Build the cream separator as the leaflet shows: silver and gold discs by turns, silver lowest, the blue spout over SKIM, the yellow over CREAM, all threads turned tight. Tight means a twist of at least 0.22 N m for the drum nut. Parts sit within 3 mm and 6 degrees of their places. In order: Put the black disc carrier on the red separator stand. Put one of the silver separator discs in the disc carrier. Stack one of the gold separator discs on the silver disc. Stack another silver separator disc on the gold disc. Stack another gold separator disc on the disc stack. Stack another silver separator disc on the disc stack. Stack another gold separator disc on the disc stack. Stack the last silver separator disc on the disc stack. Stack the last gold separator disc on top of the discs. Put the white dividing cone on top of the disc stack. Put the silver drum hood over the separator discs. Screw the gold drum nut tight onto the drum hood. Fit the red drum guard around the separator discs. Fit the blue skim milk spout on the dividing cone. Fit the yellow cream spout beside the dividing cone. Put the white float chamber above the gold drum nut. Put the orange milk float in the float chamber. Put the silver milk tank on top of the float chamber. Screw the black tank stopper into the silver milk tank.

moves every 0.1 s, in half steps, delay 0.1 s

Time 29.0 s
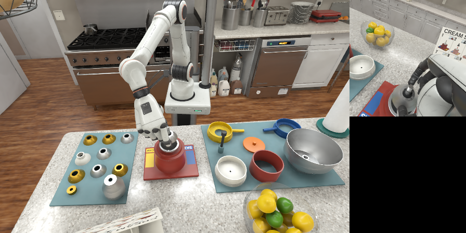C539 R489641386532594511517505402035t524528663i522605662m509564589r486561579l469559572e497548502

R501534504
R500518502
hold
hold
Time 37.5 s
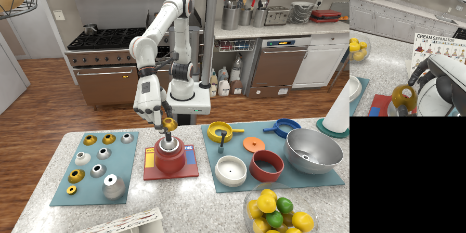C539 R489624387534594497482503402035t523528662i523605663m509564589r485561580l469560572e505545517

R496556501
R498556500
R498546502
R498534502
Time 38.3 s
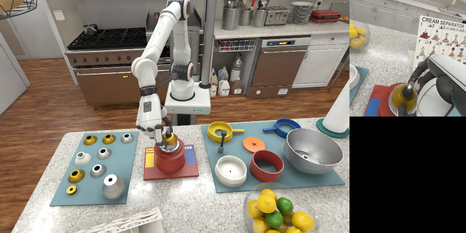C539 R489645387535594500482506402035t525528663i523605663m509564589r485561580l469560572e502546511

R500518502
hold
hold
R500500502t501519494i502483494
R500502502t500506498i500494498
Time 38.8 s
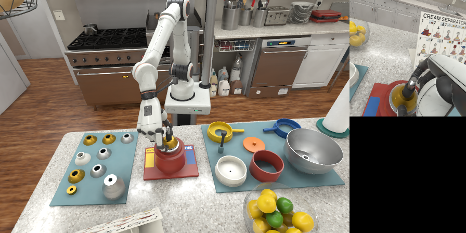C539 R489647387535594499482506402035t525528663i523605663m509564589r485561580l469560572e502546510

R500502502t500499501i500500501
Rt499500502i500502503
Rt499498505i500503505
R500496502t500497506i500502505
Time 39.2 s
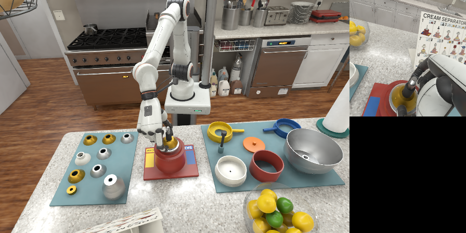C539 R489648387535594499482506402036t525527663i523605664m509564589r485561580l469560572e502546510

R500482502t500499504i500502505
R500466502t499499503i500501504
R498444502t499499501m500499504r500499502l500499502
R500428502t498499500i499500500m500499508r500500505l500500504
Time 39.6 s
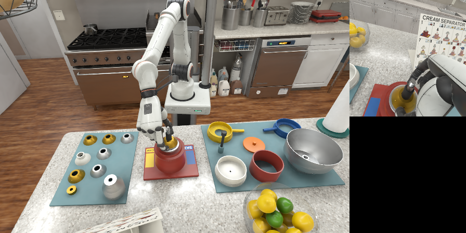C539 R489644387535594499482506402041t524525670i522609671m509564589r485561580l469560572e502546511

R500420502m500499508r501499506l500498505
R500418500m500500509r501499504l501497508
R498422500m500499508r500496506
R495438505t499500500r500497505l501498504
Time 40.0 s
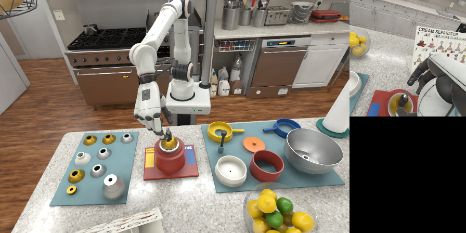C539 R489627387534594499482505402041t522524670i522609671m509563599r486560586l469557579e504545516

R474474518m500499503r500498505l501500502
R449510534r500500503l501500502
R428538546m500500501r500500503
R419550551498500500500
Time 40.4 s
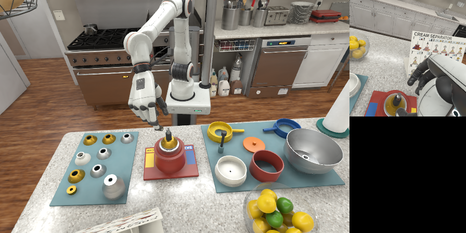C539 R481622392534594499482505402040t521524670i521609671m509561605r486557593l470556584e504545518

R417556553498500500500
R420558555
R419560553
R421562551500500502500
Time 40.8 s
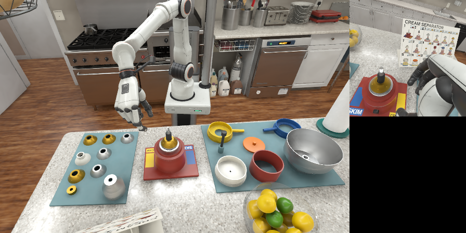C539 R463635403535594497482504402040t521524670i521609671m509562605r486557594l470556585e501545517

R423564550
R425566550500500502500
R426570548
R430574547
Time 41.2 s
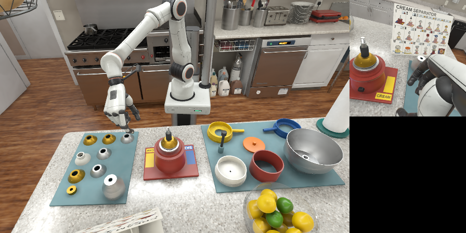C539 R447647413535594497482503402040t521524670i521609671m509562605r486557594l470556585e496546513

R438574542500500502500
R449570534
R469556521
R485540510
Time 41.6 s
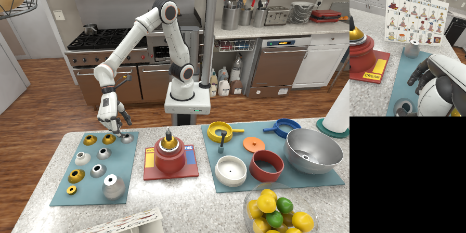C539 R434663422535594496482503402040t521524670i521609671m509562605r486557594l470556585e484549508

R497520505
R500506502
hold
hold
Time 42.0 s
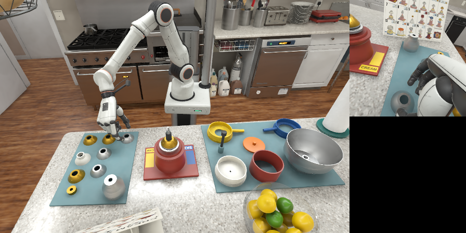C539 R431669423534594497482503402040t521524670i521609671m509562605r486557594l470556585e481551506

hold
hold
R502498500
hold
R502498500
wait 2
R502520502
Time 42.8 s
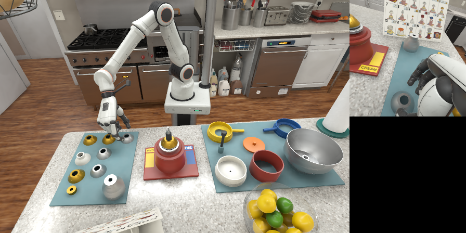C539 R432669423534594497482503402040t521524670i521609671m509562605r486557594l470556585e481550506

R502542502
R500548500
R500538500
R502522502
